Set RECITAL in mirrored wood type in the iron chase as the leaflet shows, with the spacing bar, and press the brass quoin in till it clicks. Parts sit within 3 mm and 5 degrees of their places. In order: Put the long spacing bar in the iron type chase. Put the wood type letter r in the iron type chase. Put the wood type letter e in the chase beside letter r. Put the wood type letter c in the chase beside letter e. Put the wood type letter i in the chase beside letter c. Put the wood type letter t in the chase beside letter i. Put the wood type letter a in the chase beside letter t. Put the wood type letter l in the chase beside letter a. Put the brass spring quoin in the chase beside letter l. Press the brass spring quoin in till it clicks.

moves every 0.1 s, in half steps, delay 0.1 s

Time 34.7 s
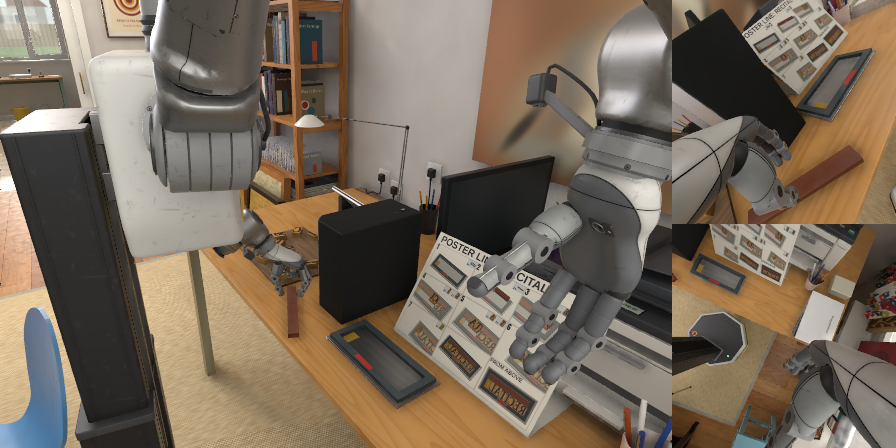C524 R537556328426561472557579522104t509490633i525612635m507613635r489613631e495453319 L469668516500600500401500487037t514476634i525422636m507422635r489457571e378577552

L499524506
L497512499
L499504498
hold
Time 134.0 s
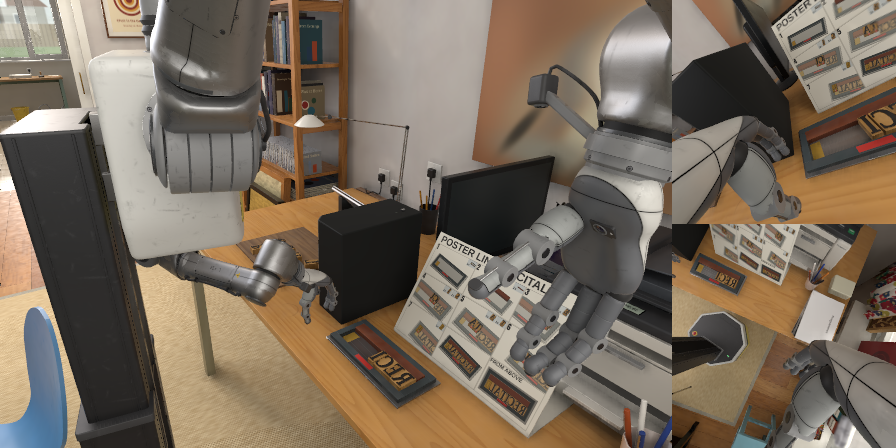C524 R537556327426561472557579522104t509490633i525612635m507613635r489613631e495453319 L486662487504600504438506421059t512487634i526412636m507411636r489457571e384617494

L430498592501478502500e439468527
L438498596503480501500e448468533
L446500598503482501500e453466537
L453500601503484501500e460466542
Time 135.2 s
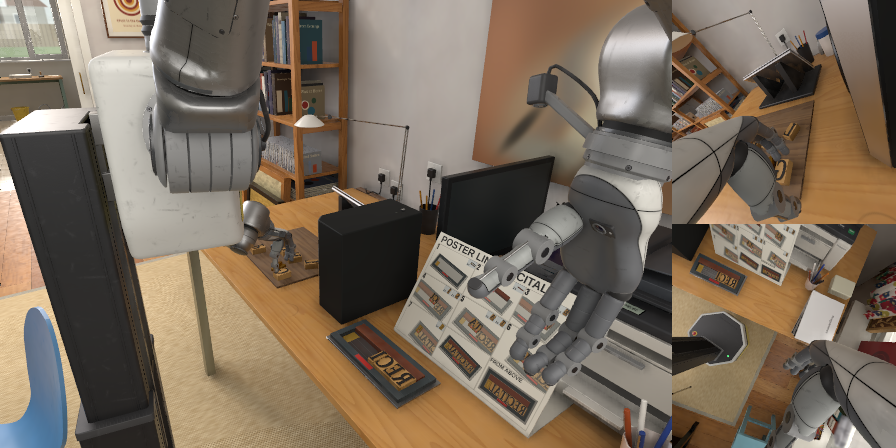C524 R537556328426561472557579522104t509490633i525612635m507613635r489613631e495453319 L458662553502600505464506407059t512487634i526412636m507411636r489457571e362594522

L476504608502496499500e495462548
L477506609e500464548
L480506610502498499500e503466546
L479506608e507466545
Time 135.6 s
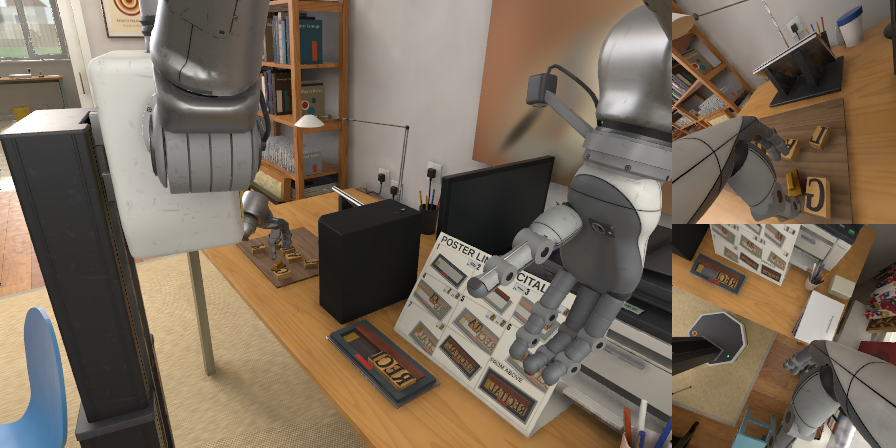C524 R537556328426561472557579522104t509490633i525612635m507613635r489613631e495453319 L455663573502600505465506406059t512487634i526412636m507411636r489457571e362588530

L481506607502498499500e512468545
L481506607
L482506609
L482508606
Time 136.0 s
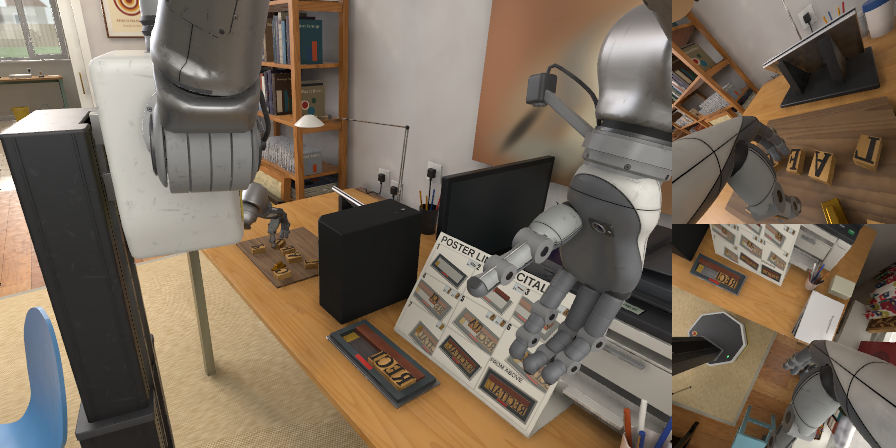C524 R537556328426561472557579522104t509490633i525612635m507613635r489613631e495453319 L450664600502600505466506406059t512487634i526412636m507411636r489457571e366581541

L482512602
L486520590e533490533
L487528572
L491532546
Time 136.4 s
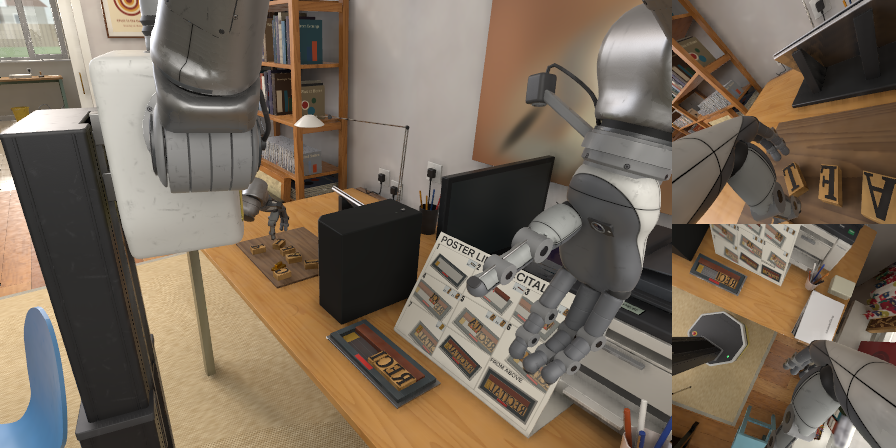C524 R537556328426561472557579522104t509490633i525612635m507613635r489613631e495453319 L448668620502600505466506406059t512487634i526412636m507411636r489457571e373580548

L495532518
L497522502
hold
hold
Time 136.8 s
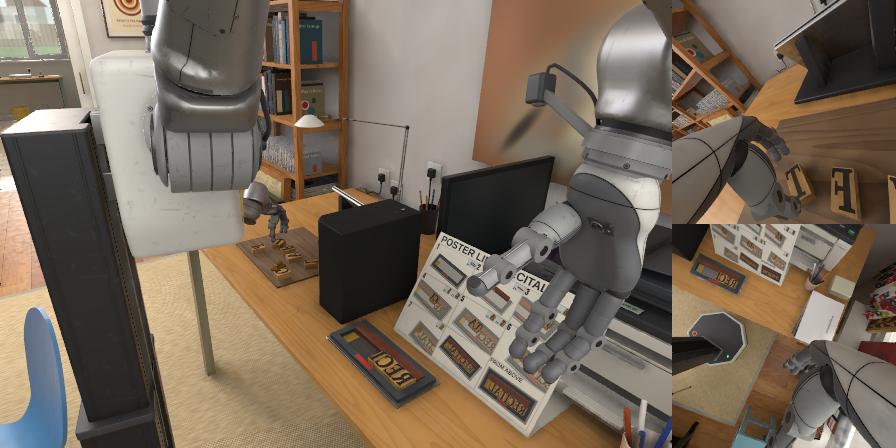C524 R537556328426561472557579522104t509490633i525612635m507613635r489613631e495453319 L447672622502600506466506406059t512487634i526412636m507411636r489457571e376583547

L499502498
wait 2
L499502498
hold
L499504498
L499514498
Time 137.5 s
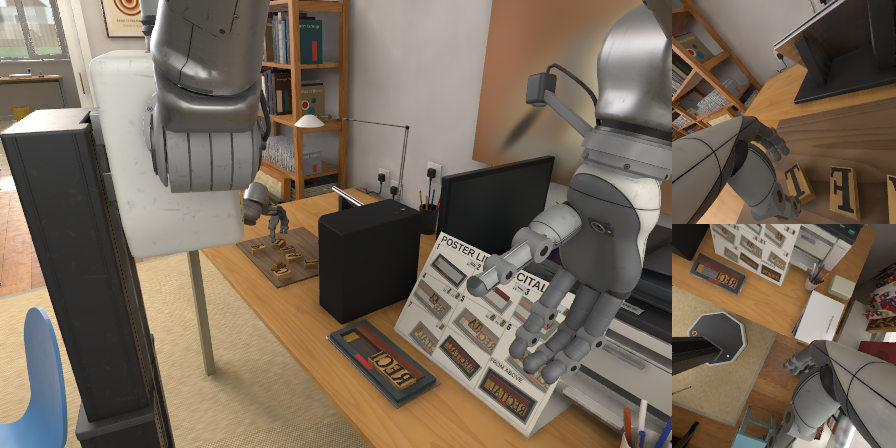C524 R537556328426561472557579522104t509490633i525612635m507613635r489613631e495453319 L447672622502600506466506406059t512487634i526412636m507411636r489457571e376583547

L499526498
L499530498
L501528497
L499518498
